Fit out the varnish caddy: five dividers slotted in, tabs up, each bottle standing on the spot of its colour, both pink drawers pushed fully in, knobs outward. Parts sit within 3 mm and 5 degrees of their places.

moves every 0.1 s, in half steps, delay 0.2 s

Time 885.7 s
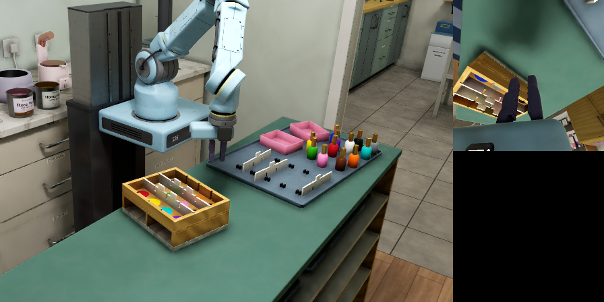C524 R507634534500600500599500516015e503538602

R549504547500536500500
R549502547500536500500e541508548
R551504546500538500500
R551504546501536502500
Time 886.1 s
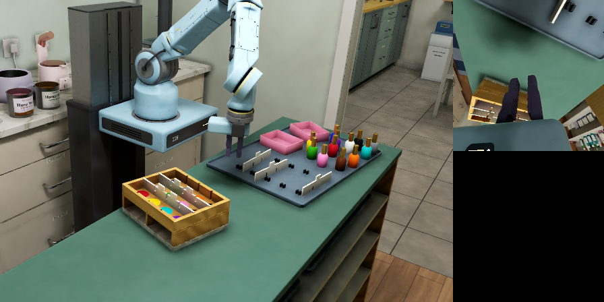C524 R520635546501600500599499485015e514539614

R549506547501536502500
R548506545500536500500
R551504546502538499500
R551504546502536499500
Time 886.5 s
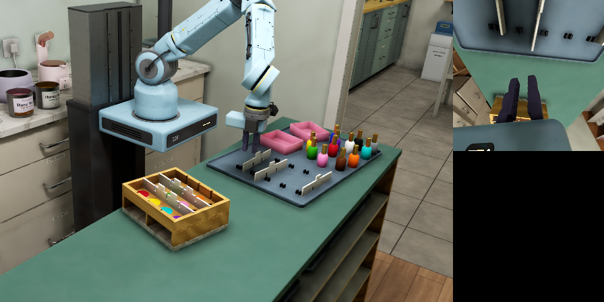C524 R529636555500600500592500461015e520541622

R548510545500532500500
R546518544500524500500
R534526531500514500500
R518528517
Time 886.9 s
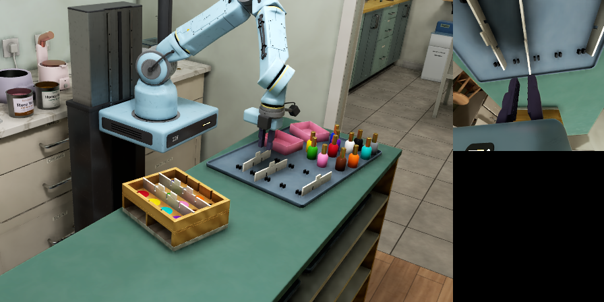C524 R540637565500600501578501438015e526544632

R504522505500502500500
hold
hold
hold
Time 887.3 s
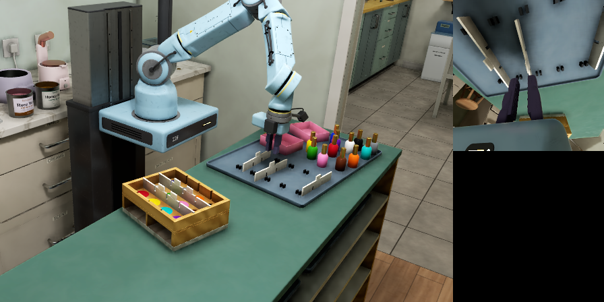C524 R545643569500600501574501433015e530547636

hold
hold
R499512498
R501522497
R501526497
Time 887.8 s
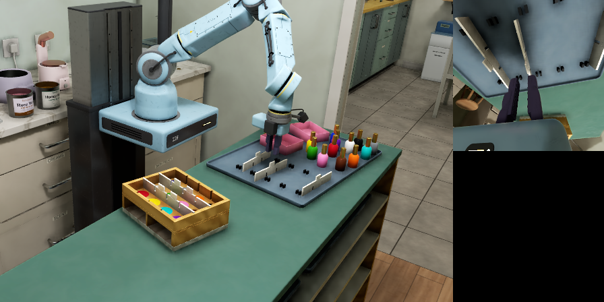C524 R545643569500600501574501433015e530547636

R500526500e512518497
R498532501e514522497
R501538502
R498532501
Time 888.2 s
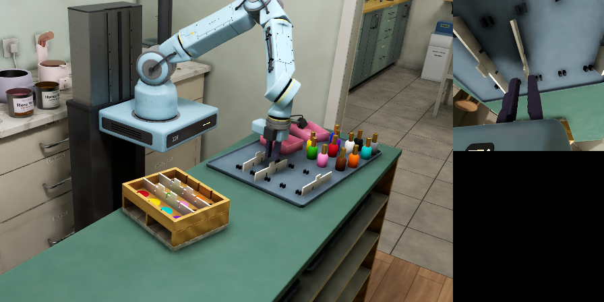C524 R545648569500600501574501432015e532551634

R498522501
hold
R500504500
hold
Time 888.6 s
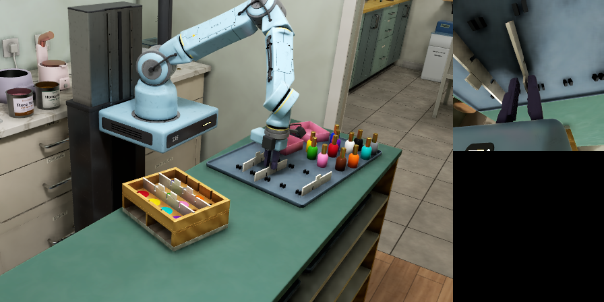C524 R545655569500600501574501432015e534554633

hold
R500500500500500500485
hold
hold
hold
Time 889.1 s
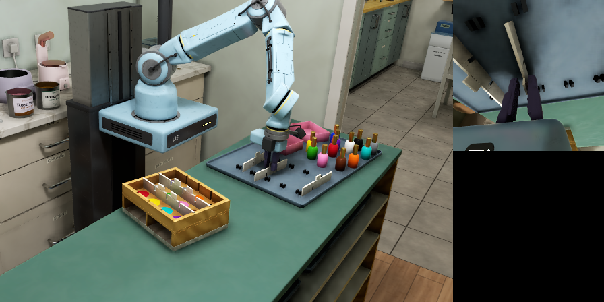C524 R545655569500600500574501433014e534555633

hold
hold
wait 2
R500492500
R500478500
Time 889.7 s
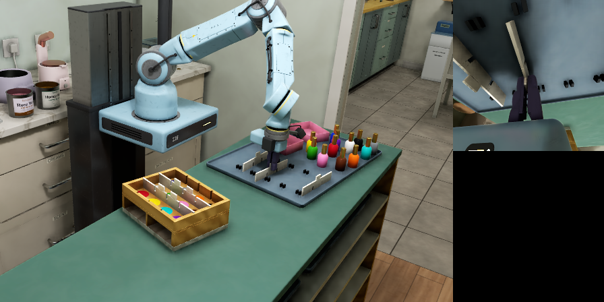C524 R544655569500600500574501432003e534555633

R492458490
R481440475
R467440455
R454454434500502500500
